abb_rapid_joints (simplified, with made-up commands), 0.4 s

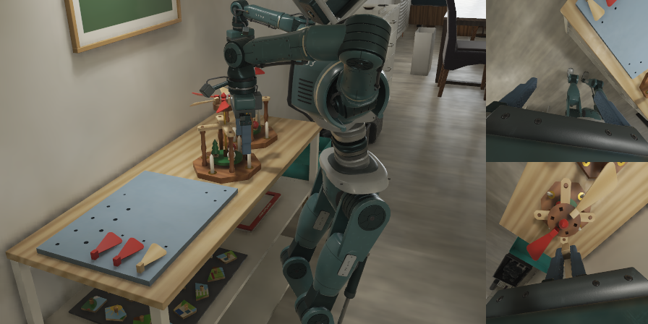R joints 72 104 -61 65 -93 100 -150, 216 -742 1120, 0 -5 -100, 93 36 -2, 14. L joints -17 127 33 127 -55 77 -130, 329 256 1158, 0 0 -100, 0 -100 0, 110. Torso joints 465. Base. Camera 452 1349 1613, -10 -90 -42, -99 12 -3
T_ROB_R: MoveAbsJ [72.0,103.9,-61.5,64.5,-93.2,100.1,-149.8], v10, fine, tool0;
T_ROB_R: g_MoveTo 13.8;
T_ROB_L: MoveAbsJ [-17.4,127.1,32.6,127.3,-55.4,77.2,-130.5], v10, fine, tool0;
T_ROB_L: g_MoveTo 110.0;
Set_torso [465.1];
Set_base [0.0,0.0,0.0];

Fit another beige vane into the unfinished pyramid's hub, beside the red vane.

T_ROB_R: MoveAbsJ [71.0,105.2,-69.1,65.9,-88.9,92.6,-149.5], v100, fine, tool0;
T_ROB_R: g_MoveTo 0.0;
Set_base [0.0,0.1,0.0];
